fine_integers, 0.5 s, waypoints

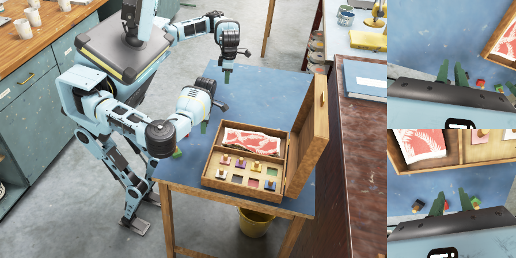R 419 -11 111, 0 0 -100, 24 -97 0, 34. L 415 278 177, 0 0 -100, 26 -97 0, 16. Base. Camera 774 -923 996, -30 68 -67, 91 41 0
41876,-1053,11084,-31157,-3873,-17,3395,41486,27755,17703,-31131,-4067,-67,1626,0,0,0

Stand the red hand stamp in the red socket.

32069,1973,10536,-30970,-4967,145,3395,41503,27736,17730,-31129,-4064,-70,1626,2,1,0
